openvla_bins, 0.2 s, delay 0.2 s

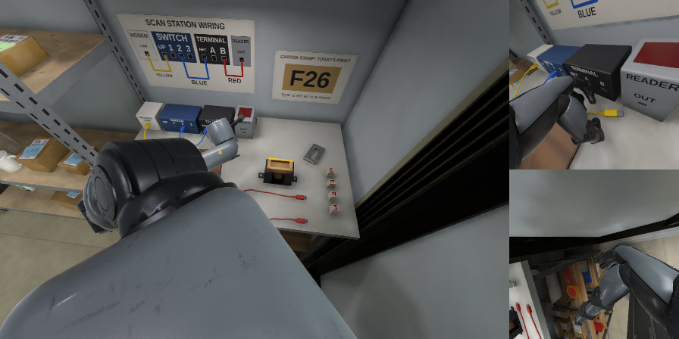R 240 452 460, -34 -60 72, 45 57 68, 96, tips 17 -13 122, 29 106 123, 6 107 125, -18 107 121. L -125 -122 836, 26 36 90, 73 54 -43, 16, tips 18 -24 108, 26 -69 109, 6 -44 75, -13 -41 67. Base. Head 56 56. Camera 655, 0 -56 -83

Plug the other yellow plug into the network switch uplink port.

128 128 128 128 128 128 255 128 128 128 128 128 128 128 128 128 128 128 128 132 130 136 126 126 128 47 128 128 128 128 128 128 128 128 128 128 128 128 128 128 128 128 128
